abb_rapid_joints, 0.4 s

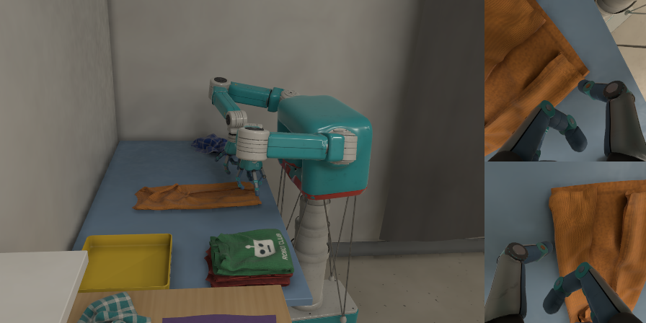R joints 94 45 -82 127 91 -79 63, 329 -98 81, 2 1 -100, 79 61 2, 47, tips 0 -30 123, -17 0 79, 0 30 123, -98 0 106. L joints 98 34 -84 124 92 -78 112, 294 47 75, -1 0 -100, -100 -3 1, 46, tips 0 30 123, -17 0 79, 0 -29 123, -98 0 106. Torso joints 352. Base. Camera 662 1477 786, -21 -90 -38, -98 21 4
T_ROB_R: MoveAbsJ [93.8,45.1,-82.1,126.7,90.8,-78.9,62.8], vmax, fine, tool0;
T_ROB_R: g_MoveTo 46.6;
T_ROB_R: Set_thumb [0.0,-29.9,123.4];
T_ROB_R: Set_index [-17.3,0.0,78.9];
T_ROB_R: Set_middle [0.0,30.1,123.0];
T_ROB_R: Set_ring [-98.1,0.0,106.4];
T_ROB_L: MoveAbsJ [97.5,33.7,-83.8,124.4,91.9,-77.8,111.6], vmax, fine, tool0;
T_ROB_L: g_MoveTo 45.9;
T_ROB_L: Set_thumb [0.0,30.1,122.9];
T_ROB_L: Set_index [-17.1,0.0,79.3];
T_ROB_L: Set_middle [0.0,-29.2,123.4];
T_ROB_L: Set_ring [-98.1,0.0,106.3];
Set_torso [352.5];
Set_base [0.0,0.0,0.0];

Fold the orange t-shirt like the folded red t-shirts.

T_ROB_R: MoveAbsJ [93.7,42.3,-84.2,129.8,88.8,-77.8,79.8], vmax, fine, tool0;
T_ROB_R: Set_index [-17.3,0.0,79.5];
T_ROB_R: Set_middle [0.0,29.4,123.3];
T_ROB_R: Set_ring [-97.8,0.0,106.4];
T_ROB_L: MoveAbsJ [96.2,33.0,-85.1,124.2,89.9,-77.0,122.7], vmax, fine, tool0;
T_ROB_L: Set_index [-17.3,0.0,79.5];
T_ROB_L: Set_middle [0.0,-29.2,123.2];
T_ROB_L: Set_ring [-98.3,0.0,106.1];
Set_torso [353.6];
Set_base [0.1,0.0,0.0];
